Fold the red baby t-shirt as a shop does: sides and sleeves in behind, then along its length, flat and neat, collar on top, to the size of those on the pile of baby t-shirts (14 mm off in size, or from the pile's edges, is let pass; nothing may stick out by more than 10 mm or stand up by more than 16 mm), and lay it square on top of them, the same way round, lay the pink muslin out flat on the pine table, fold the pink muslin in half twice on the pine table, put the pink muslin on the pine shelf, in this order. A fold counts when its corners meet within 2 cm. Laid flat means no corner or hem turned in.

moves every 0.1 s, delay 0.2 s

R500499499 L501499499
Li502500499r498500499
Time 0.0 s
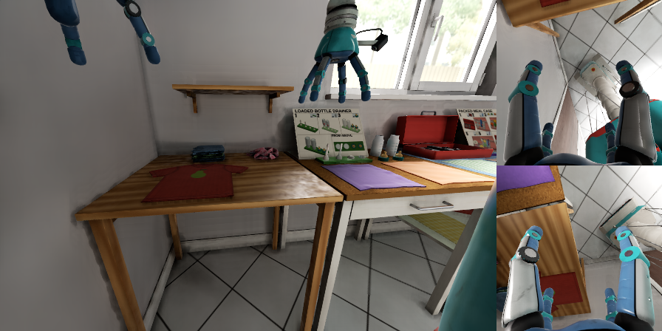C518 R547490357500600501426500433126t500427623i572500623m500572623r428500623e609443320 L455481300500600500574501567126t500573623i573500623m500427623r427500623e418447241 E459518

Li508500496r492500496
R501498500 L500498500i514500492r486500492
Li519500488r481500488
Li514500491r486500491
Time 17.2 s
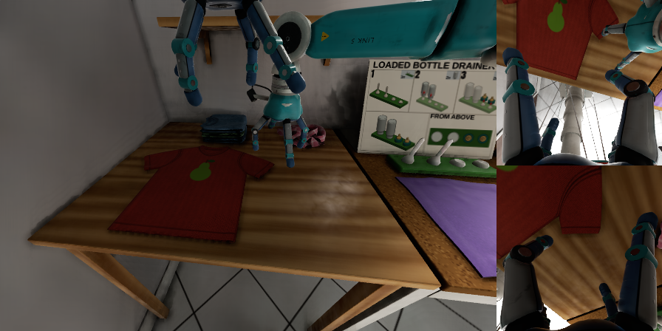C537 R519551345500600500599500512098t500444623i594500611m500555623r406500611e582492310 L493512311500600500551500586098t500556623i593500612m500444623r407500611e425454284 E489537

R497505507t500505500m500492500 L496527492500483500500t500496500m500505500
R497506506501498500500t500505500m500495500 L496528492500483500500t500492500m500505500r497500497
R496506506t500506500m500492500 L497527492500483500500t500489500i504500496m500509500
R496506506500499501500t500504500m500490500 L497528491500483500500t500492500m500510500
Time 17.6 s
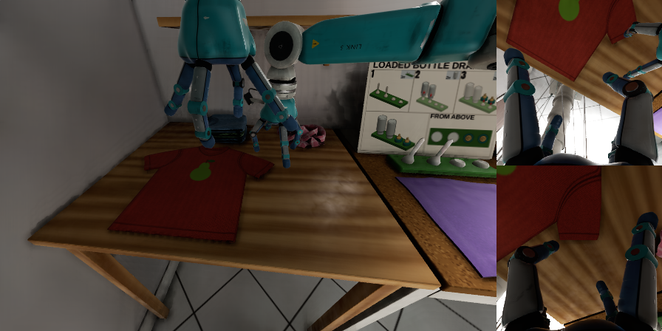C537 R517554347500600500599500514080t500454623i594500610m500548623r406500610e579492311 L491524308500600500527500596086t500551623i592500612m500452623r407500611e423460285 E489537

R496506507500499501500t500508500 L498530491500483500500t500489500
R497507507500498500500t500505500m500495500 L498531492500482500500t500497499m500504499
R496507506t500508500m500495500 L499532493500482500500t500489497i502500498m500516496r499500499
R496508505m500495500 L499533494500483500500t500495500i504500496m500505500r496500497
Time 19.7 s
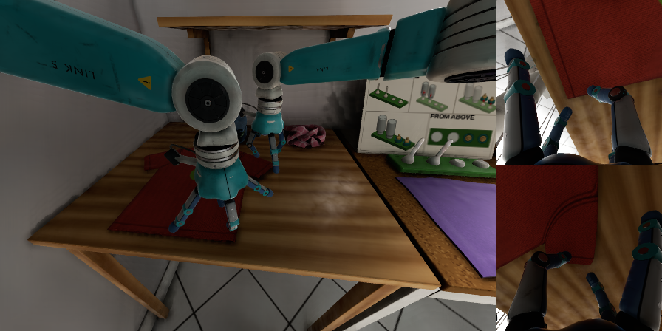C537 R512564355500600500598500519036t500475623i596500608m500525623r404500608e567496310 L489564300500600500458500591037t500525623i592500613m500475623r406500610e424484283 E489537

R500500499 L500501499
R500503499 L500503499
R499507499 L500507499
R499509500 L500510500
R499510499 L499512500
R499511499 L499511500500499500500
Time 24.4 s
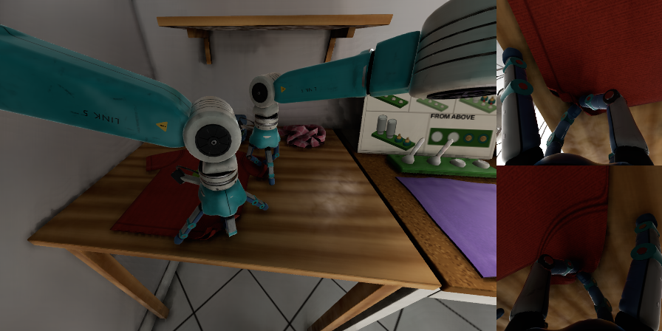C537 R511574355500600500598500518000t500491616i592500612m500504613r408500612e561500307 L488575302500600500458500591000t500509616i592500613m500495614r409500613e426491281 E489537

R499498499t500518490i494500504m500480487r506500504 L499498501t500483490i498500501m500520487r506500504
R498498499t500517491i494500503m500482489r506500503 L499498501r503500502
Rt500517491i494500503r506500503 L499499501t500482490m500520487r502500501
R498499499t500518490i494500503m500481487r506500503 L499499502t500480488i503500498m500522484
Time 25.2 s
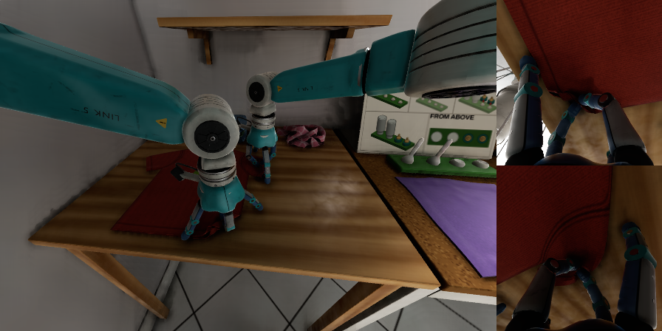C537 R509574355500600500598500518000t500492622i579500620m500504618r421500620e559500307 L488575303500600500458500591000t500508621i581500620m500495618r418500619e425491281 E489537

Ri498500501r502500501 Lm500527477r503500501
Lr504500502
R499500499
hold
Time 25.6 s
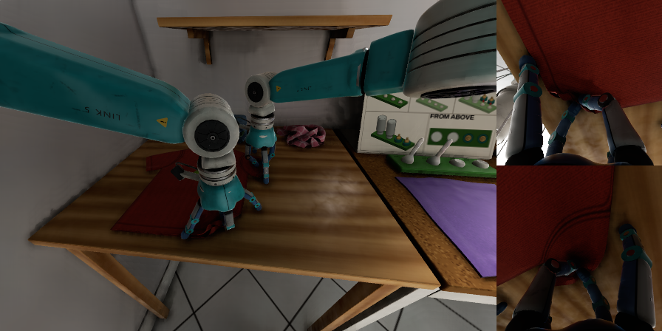C537 R509574355500600500598500518000t500492621i576500622m500504619r424500622e559499307 L488575304500600500458500591000t500508621i582500620m500495619r422500621e426491281 E489537

hold
hold
R500496499 L499496500
R500491499 L499491500
R500485499 L499486500
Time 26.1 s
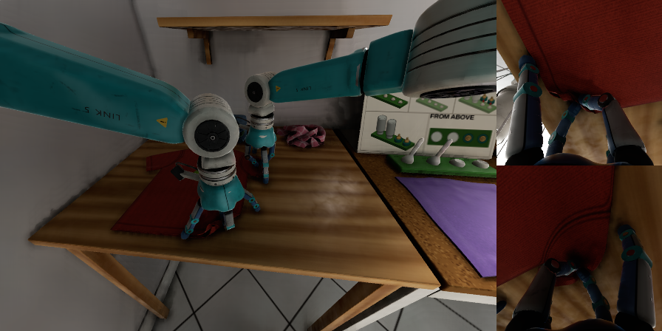C537 R508574355500600500598500518000t500492621i575500622m500504619r425500622e559499307 L488575304500600500458500591000t500508621i582500620m500495619r425500622e425491281 E489537

R500481498 L500482499
R499479498 L500481499
R499480499 L499482499
R500480499 L499482499
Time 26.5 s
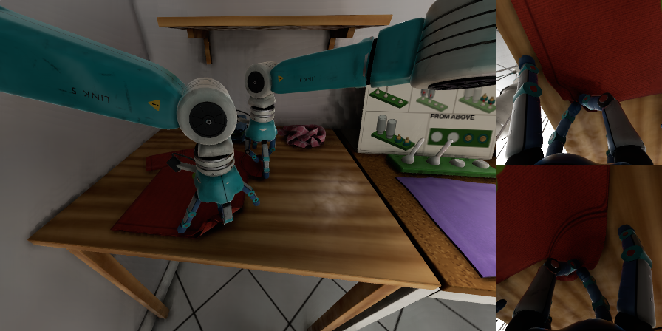C537 R508568355500600500598500518000t500492621i575500622m500504619r425500622e561497308 L487569304500600500458500591000t500508621i582500619m500495619r425500622e424488282 E489537

R500480498 L499482499
R500480499 L500482500
R500483499 L500485499
R499487499 L500488499
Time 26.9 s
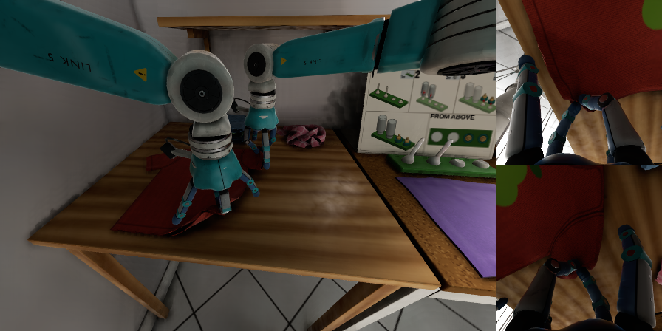C537 R508560354500600500598500518000t500492621i575500622m500504619r425500622e564494310 L487562304500600500457500591000t500508621i582500619m500495619r425500622e422483283 E489537

R500490499 L499491499
L500494499
R500497499
hold
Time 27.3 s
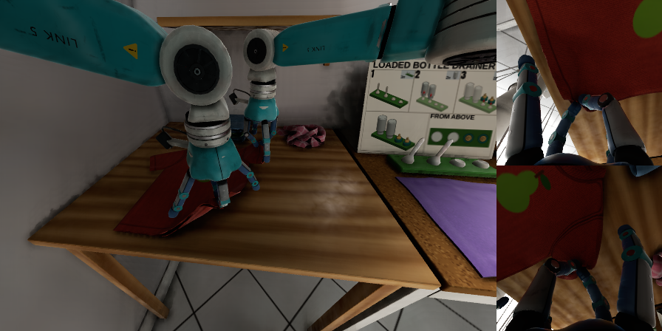C537 R508555354500600500598500518000t500492621i575500622m500504619r425500622e565491311 L486558304500600500457500591000t500508621i582500619m500495619r425500622e421480283 E489537

hold
hold
hold
hold
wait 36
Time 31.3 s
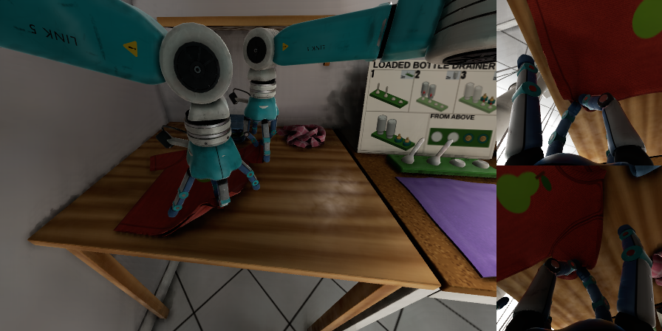C537 R508555354500600500598500518000t500492621i575500622m500504619r425500622e565491311 L487557304500600500458500591000t500508621i583500619m500495619r425500622e421480283 E489537

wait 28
R498491499 L498494499
R495482499 L496488499500501500500
R493473499 L495482499
R492469498 L494479498
R491466498500501500500 L494477498500501500500
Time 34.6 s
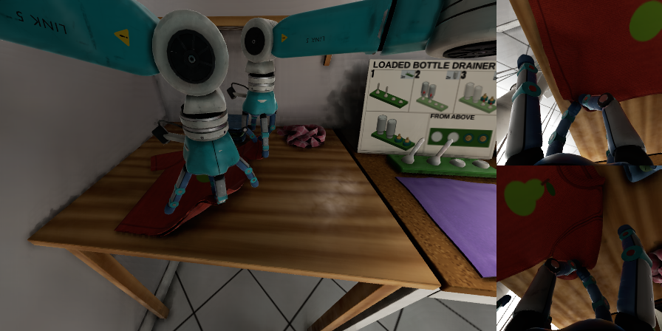C537 R506551354500600500598500518000t500492621i575500622m500504619r425500622e565489312 L486555304500600500458500591000t500508621i583500619m500495619r425500622e420479283 E489537

R491466497500502500500 L494476497500502500500
R491465498500503500500 L494475498500502500500
R492465498 L495474498500503501500
R493465497500503500500 L496474497500503501500e496480500
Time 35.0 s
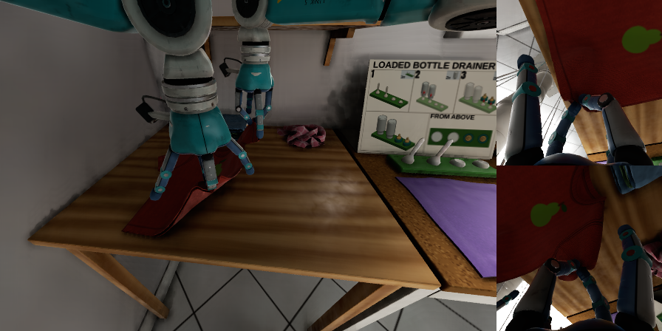C537 R502537354500600500599500516000t500492621i575500622m500504619r425500622e563483313 L483545303500600500460500592000t500508621i583500619m500495619r425500622e416473283 E489537

R495465497500503500500 L496473498500503500500e494481499
R496465497500504500500 L497472498499503500500
R497465497500504500500 L498472498499504500500
R500464497500504500500 L500470498500505500500
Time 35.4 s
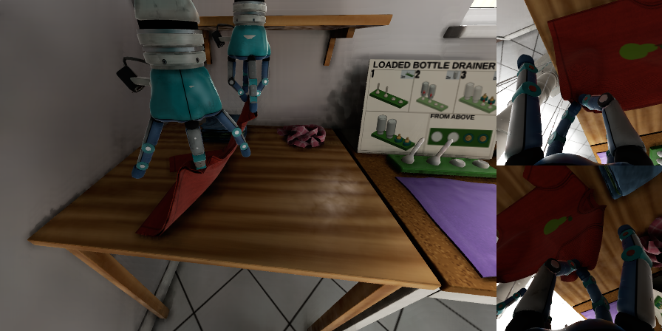C537 R500522353500600500599500512000t500492621i575500622m500504619r425500622e561475314 L481534303500600500464500593000t500508621i583500619m500495619r425500622e413465283 E489537

R502464497500505499500 L500470498500505500500
R503465497500506499500 L500469499500506500500
R504465496500507500500 L500469499500508500500
R507466495500509500500e507479500 L501468499500509500500e500492499
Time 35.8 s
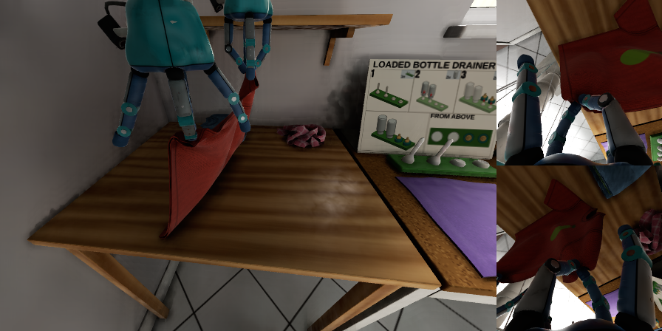C537 R500507352500600500600500505000t500492621i575500622m500504619r425500622e561467315 L480522302500600500470500596000t500508621i583500619m500495619r425500622e412459282 E489537

R509466494500510500500e510474499 L501468498500509500500e499483497
R512467492500511500500e514471498 L500469498500511500500
R515469490500513500500e518472497 L500470498500513500500
R518473488500514500500e521475496 L501475498500514500500
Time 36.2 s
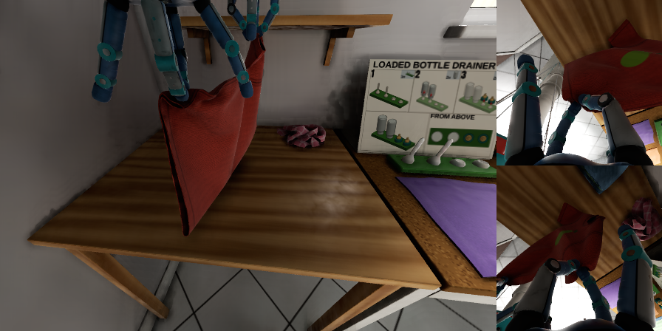C537 R503494350500600500600500492000t500492621i575500622m500504619r425500622e563458315 L481509302500600500483500599000t500508621i583500619m500495619r425500622e412453281 E489537

R520478486499514500500e524478495 L502479498500514500500
R522483484499514500500e526483495 L503483497500514500500
R524485483500514500500 L505485497500514500500
R524487482500514499500 L506488497500514500500
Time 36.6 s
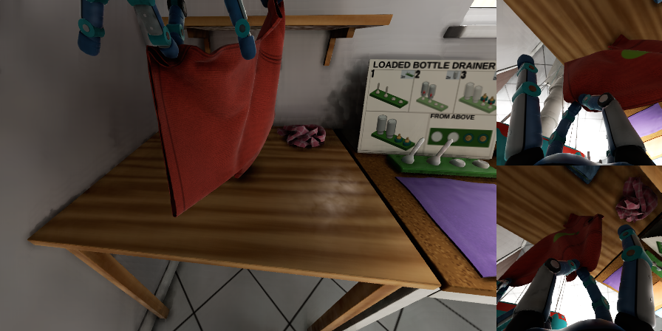C537 R510483345500600500596500472000t500492621i575500622m500503618r425500622e572447313 L481499302500600500504500600000t500508621i583500619m500495619r425500622e412447280 E489537

R524488481500514499500 L507489497500514500500
R523489479500515500500 L507490496501515500500
R524490477500515500500 L507490496501515500500
R523492477499514500500 L507492495500514500500
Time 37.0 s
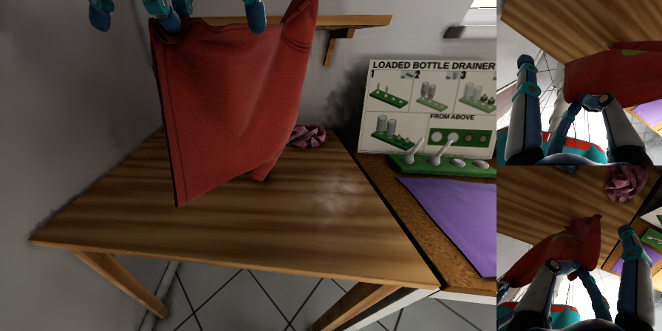C537 R521479338500600501588500452000t500492622i575500622m500503618r425500622e584443311 L484495301500600500525500597000t500508621i583500619m500495619r425500622e414445280 E489537

R521493476499514500500 L507493496500514500500
R520494475500514500500 L506494496500514500500
R519494473500514500500 L506494496500515500500
R518495472499514500500 L506496495500515500500
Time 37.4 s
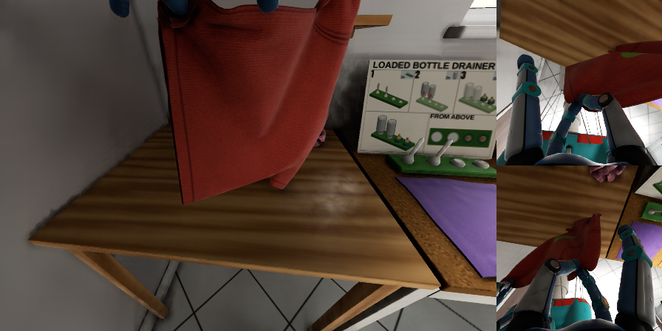C537 R530476328500600500575500434000t500492622i575500622m500502618r425500622e596441307 L487492300500600500545500589000t500508621i583500619m500496619r425500622e417444281 E489537

R516496471499515499500 L506497495500514500500
R514497470500515499500 L505497495500514500500
R513497469500514500500 L505497494500514500500
R512497468500514500500 L505498493501514500500
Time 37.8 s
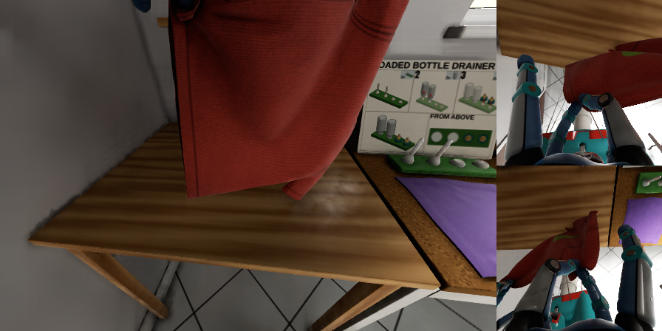C537 R538475316500600500559500419000t500492622i575500622m500502618r425500622e605439302 L489491298500600500563500578000t500508621i583500619m500496619r425500622e419444281 E489537

R510497468500514500500t500523482 L505498493501514500500
R508498468499514500500 L505498492500515500500
R507498467499515500500 L505498492500515500500
R506498468500514500500 L504498492500513500500
